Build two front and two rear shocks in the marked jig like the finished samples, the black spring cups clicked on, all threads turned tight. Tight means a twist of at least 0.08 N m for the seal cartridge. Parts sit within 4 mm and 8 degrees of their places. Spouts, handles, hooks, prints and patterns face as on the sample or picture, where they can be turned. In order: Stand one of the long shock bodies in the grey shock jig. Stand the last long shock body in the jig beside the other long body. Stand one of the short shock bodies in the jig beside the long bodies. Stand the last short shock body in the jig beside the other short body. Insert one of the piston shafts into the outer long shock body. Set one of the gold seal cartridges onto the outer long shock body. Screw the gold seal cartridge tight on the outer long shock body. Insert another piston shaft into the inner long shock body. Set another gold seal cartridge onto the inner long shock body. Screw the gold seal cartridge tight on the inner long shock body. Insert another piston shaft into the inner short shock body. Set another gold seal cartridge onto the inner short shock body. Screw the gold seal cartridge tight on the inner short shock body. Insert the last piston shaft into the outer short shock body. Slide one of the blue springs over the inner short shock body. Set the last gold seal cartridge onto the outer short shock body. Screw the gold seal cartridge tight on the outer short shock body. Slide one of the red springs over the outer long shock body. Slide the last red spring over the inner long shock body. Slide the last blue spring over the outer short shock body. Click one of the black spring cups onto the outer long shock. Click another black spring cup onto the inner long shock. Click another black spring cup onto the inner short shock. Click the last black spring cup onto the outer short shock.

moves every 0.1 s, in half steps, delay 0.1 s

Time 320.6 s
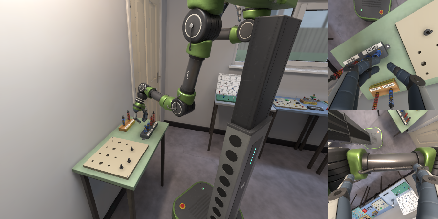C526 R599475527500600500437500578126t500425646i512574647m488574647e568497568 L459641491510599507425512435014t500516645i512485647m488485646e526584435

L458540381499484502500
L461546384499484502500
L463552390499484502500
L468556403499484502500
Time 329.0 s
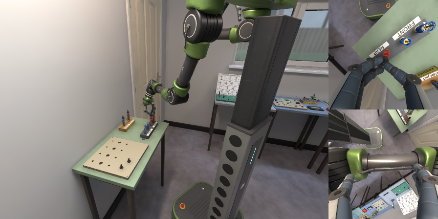C526 R599475527500600500437500578126t500425646i512574647m488574647e568497568 L473644530514599507414516452000t500509645i512491647m488495645e520578457

L501514498
L501516496
L501518496
L501520496t500499500
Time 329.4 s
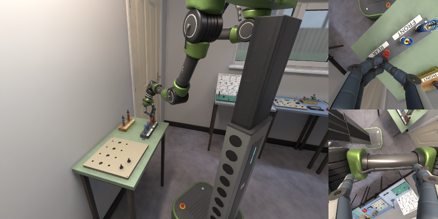C526 R599475527500600500437500578126t500425646i512574647m488574647e568497568 L473646530514599507413516452000t500508644i512490647m488495645e520577458

L501522496
L503524495
hold
hold
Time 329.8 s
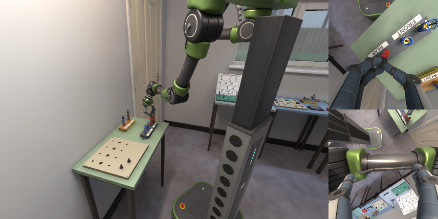C526 R599475527500600500437500578126t500425646i512574647m488574647e568498568 L473647530514599507413516452000t500507643i512489647m488495645e519577458

hold
L503510495
L505498496
L505496496
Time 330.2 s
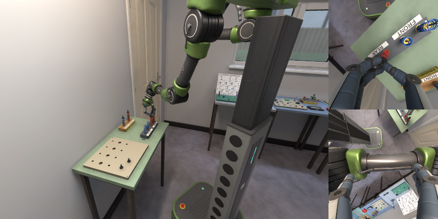C526 R599475527500600500437500578126t500425646i512574647m488574647e568498568 L473647530514599507413516452000t500507643i512489647m488495645e519577458

L503498497
L503500497
hold
Lt500498499i500505498
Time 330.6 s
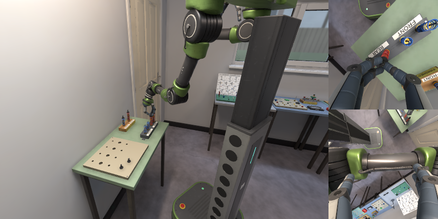C526 R599475527500600500437500578126t500425646i512574647m488574647e568497568 L473646530514599507413516452000t500509644i512490647m488495645e520577458

Li500504499
Lt500499500i500501500
Lt500501500i500499500m500499500
Lt500503500i500498499m500497500
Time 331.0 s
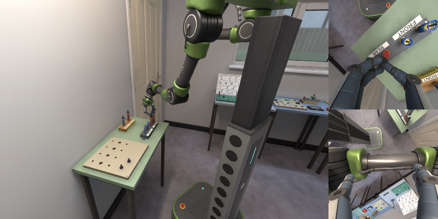C526 R599475527500600500437500578126t500425646i512574647m488574647e568497568 L473646530514599507413516452000t500509644i512489648m488495645e520577458

Lt500504500i500497499m500496500
Lt500505500i500496499m500495500
Lt500507501m500493501
Lt500506502i500498500m500494501
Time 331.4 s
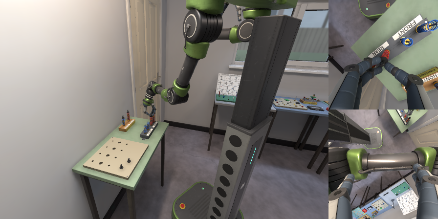C526 R599475527500600500437500578126t500425646i512574647m488574647e568497568 L473646530514599507414516452007t500512644i512486647m488491645e520577458

Lt500503501
Lm500497501
hold
Li500501500
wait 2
L501492498
L501480498
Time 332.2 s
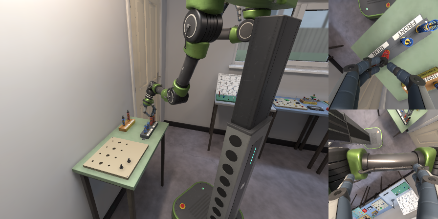C526 R599475527500600500437500578126t500425646i512574647m488574647e568497568 L473647530514599507414516452014t500516645i512485647m488485647e520577458

L501456496
L501428496
L494426473500502500500
L483448432500506500500
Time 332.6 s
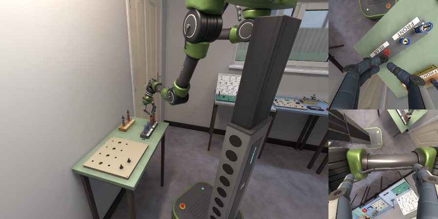C526 R599475527500600500437500578126t500425646i512574647m488574647e568497568 L473642530514599507414516452014t500516645i512485647m488485647e520578457

L474480393500510500500
L468500374499512502500
L467508370499512502500
L468514372499512502500
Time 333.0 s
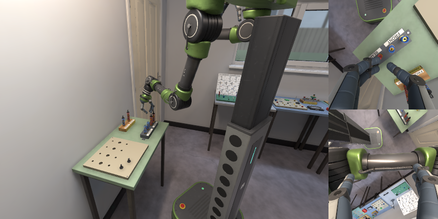C526 R599475527500600499437500578126t500425646i512574647m488574647e568497568 L469634515514599507411516457014t500516645i512485647m488485647e523582445

L470516371501512502500
L470520373499514502500
L470520373499512502500
L470522373499512502500
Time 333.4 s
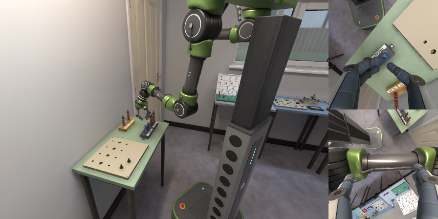C526 R599475527500600500437500578126t500425646i512574647m488574647e568497568 L464636495514599506409515462014t500516645i512485647m488485647e530585431

L470524373499512502500
L470526373499512502500
L469528376499512502500
L469532376499512502500
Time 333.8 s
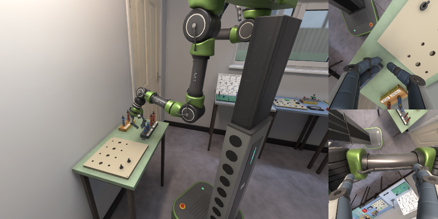C526 R599475527500600500437500578126t500425646i512574647m488574647e568497568 L459640473513599504406514470014t500516645i512485647m488485647e538586423

L471536377499514502500
L471538377499514504500
L472544381499512504500
L472550385499512504500
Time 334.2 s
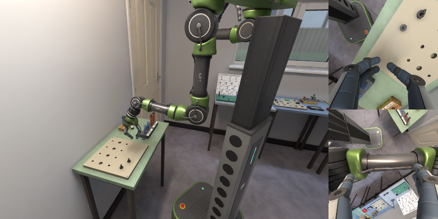C526 R599475527500600500437500578126t500425646i512574647m488574647e568497568 L453646452513599503404513477014t500516645i512485647m488485647e544585421

L478554400499510502500
L481556420499510502500
L489548445
L493538469499506502500
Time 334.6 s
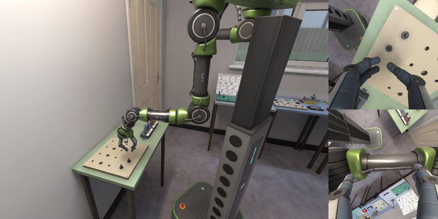C526 R599475527500600500437500578126t500425646i512574647m488574647e568497568 L449655433512599502402512484014t500516645i512485647m488485647e544585422

L498524486
L501512496
hold
hold
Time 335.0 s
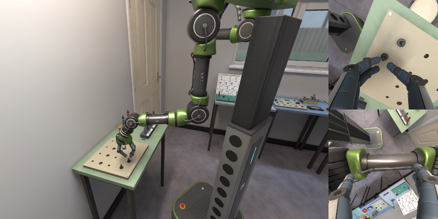C526 R598475527500600500437500578126t500425646i512574647m488574647e568497568 L447662427511599501401511487014t500516645i512485647m488485647e543585423

hold
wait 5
L502504499500498500500
L501516502502494499500
L499528502502490499500
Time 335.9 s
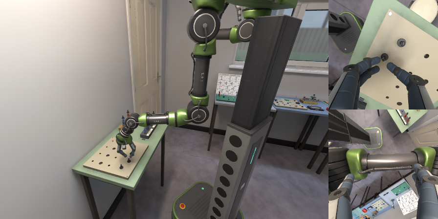C526 R599475527500600500437500578126t500425646i512574647m488574647e568497568 L447662427511599501401511487014t500516645i512485647m488485647e543585423

L499534502
L502532499
L502522499
Lt500496500i500505500m500505500
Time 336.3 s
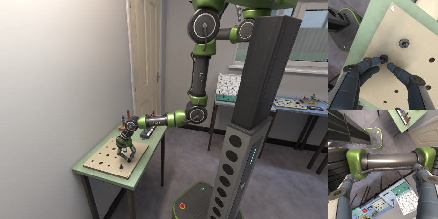C526 R599475527500600500437500578126t500425646i512574647m488574647e568497568 L447668428511599502402511483014t500516645i512485647m488485647e541586423

hold
Lt500496500i500505500m500506500
Lt500495500i500505500m500506500
Li500505500m500506500
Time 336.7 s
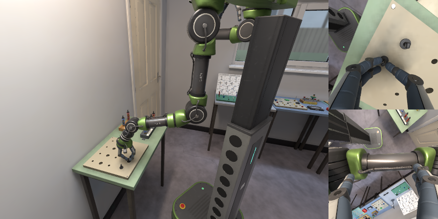C526 R599475527500600500437500578126t500425646i512574647m488574647e568497568 L447669428511599502402511482006t500513645i512490647m488489647e541586423

Lt500498500i500503500
L501500498t500498499i500503499m500502499
Lt500497498i500503498m500501498
Lt500495498i500506497m500503498
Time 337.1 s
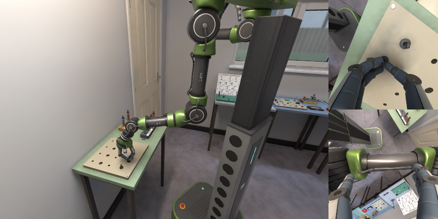C526 R599475527500600500437500578126t500425646i512574647m488574647e568497568 L447669428511599502402511482001t500511646i512491648m488495647e541586423

Li500506498m500502499
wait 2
Lt500497499i500505498
hold
L502492499
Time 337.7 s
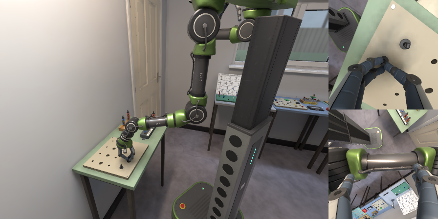C526 R599475527500600500437500578126t500425646i512574647m488574647e568497568 L447669428511599502402511482000t500510645i512491647m488497645e541586423

L502478499
L503458512500498500500
L510436535500494500500
L517424560500492500500
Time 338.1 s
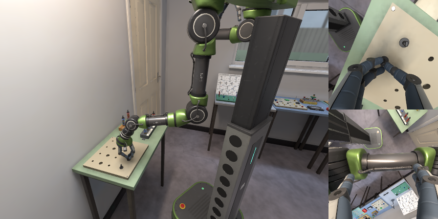C526 R598475527500600500437500578126t500425646i512574647m488574647e568497568 L447666428511599502402511482000t500510645i512491647m488497645e542586423

L524426585500490500500
L526436601500488500500
L527448611500488500500
L528456615500488500500
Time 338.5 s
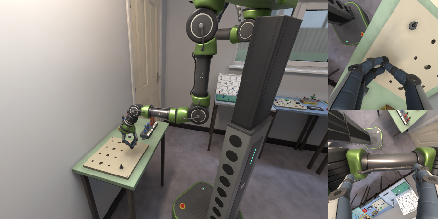C526 R599475527500600500437500578126t500425646i512574647m488574647e568497568 L451652444510599503404511476000t500510645i512491647m488497645e544585421

L529462618500488500500
L528464619500488500500
L530470620502488499500
L530472620501488498500i500506497
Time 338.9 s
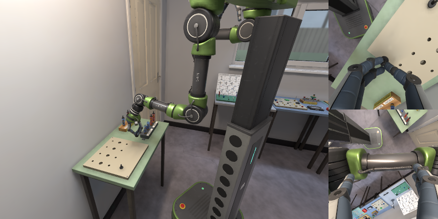C526 R599475527500600500437500578126t500425646i512574647m488574647e568497568 L456646465510600503406510469000t500510645i512491647m488497645e540586421

L530476620501488498500
L530478620502488499500
L530482620500488500500
L530484620500490500500
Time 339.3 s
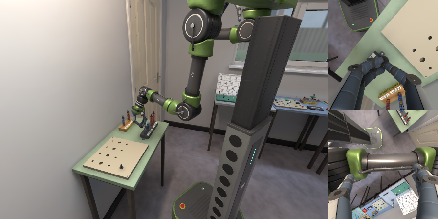C526 R599475527500600500437500578126t500425646i512574647m488574647e568497568 L461642486510599504408510462000t500510645i512492647m488497645e533585428

L529486618500490500500
L527490609502490499500
L524494593502490499500
L518500572
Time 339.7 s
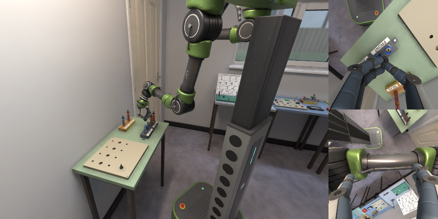C526 R599475527500600500437500578126t500425646i512574647m488574647e568497568 L465640507509600504411510456000t500510645i512492647m488497645e526584439

L513504546
L507506525500498500500
hold
L502502501
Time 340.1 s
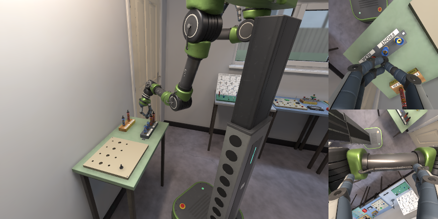C526 R599475527500600500437500578126t500425646i512574647m488574647e568497568 L467641515509599504412510454000t500510645i512492647m488497645e523582446

hold
hold
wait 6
L504504493502498499500
L505508488501494498500
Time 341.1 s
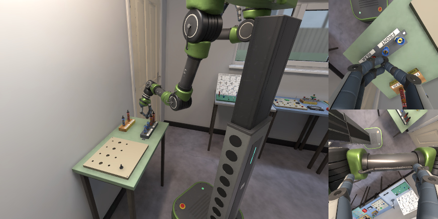C526 R599475527500600500437500578126t500425646i512574647m488574647e568497568 L467641515509599504412510454000t500510645i512492647m488497645e523581447

L506512486503494497500
L506512486501494498500
L506514490
L503512495
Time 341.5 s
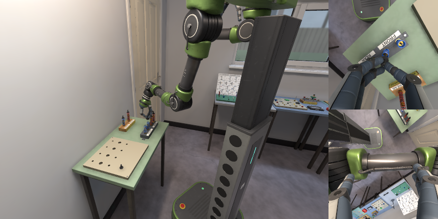C526 R599475527500600500437500578126t500425646i512574647m488574647e568497568 L468643514510599506414512451000t500510645i512492647m488497645e523582445

L501512498
L500510500
L499510498
L501508498
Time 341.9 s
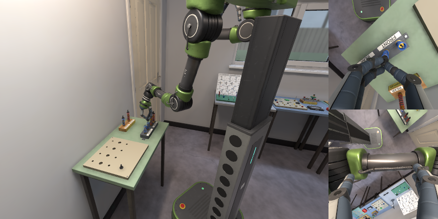C526 R599475527500600500437500578126t500425646i512574647m488574647e568497568 L468645513510599506414512450000t500510645i512492647m488497645e524582445

L501506498
hold
hold
hold
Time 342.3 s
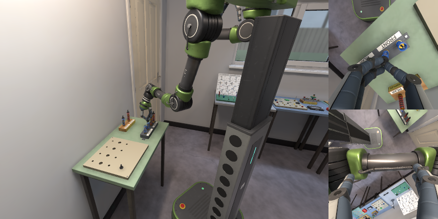C526 R599475527500600500437500578126t500425646i512574647m488574647e568497568 L468647513511599506414512450000t500510645i512492647m488497645e523582445

hold
hold
L500498500
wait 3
L501506498
L501512498
L501516498
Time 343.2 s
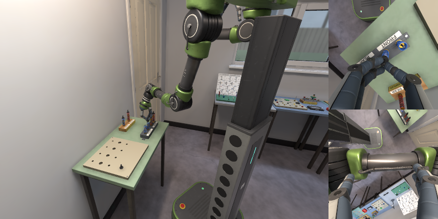C526 R599475527500600500437500578126t500425646i512574647m488574647e568497568 L468647513510599506414512450000t500510645i512492647m488497645e523582445

L501516498
L501514498
L501516498
L501518496
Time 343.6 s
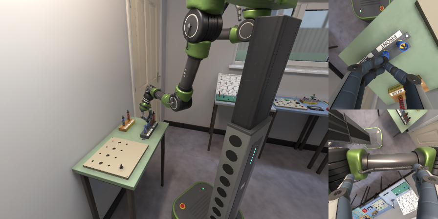C526 R599475527500600500437500578126t500425646i512574647m488574647e568497568 L468649513510599506414512450000t500510645i512491646m488497645e523582446

L501520496
L503522495500500500500
L503524495t500498500i500507499
hold
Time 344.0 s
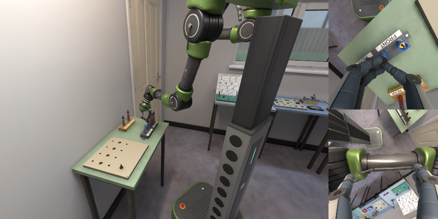C526 R599475527500600500437500578126t500425646i512574647m488574647e568497568 L468650514510599506414512450000t500508644i512490646m488497645e523582446

L503524495
hold
hold
L505510495
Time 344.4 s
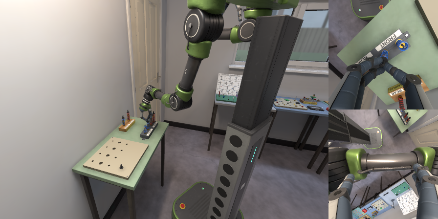C526 R599475527500600500437500578126t500425646i512574647m488574647e568498568 L468650514510599506414511450000t500508644i512490647m488497645e523581446

L507498496
hold
hold
hold
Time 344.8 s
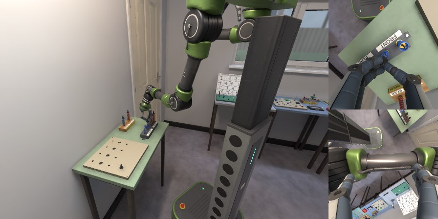C526 R598475528500600499437501578126t500425646i512574647m488574647e568498568 L468650514510599506414512450000t500509645i512490648m488497645e523582446

hold
hold
Li500504498
Lt500499500i500502499
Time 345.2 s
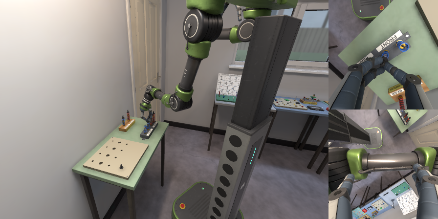C526 R599475527500600500437500578126t500425646i512574647m488574647e568497568 L468650513510599506414512450000t500509645i512490648m488497645e523582446

Lt500501500i500499500m500499500
Lt500503500i500498500m500497500
Lt500504500i500497500m500496500
Lt500505500i500496500m500495500
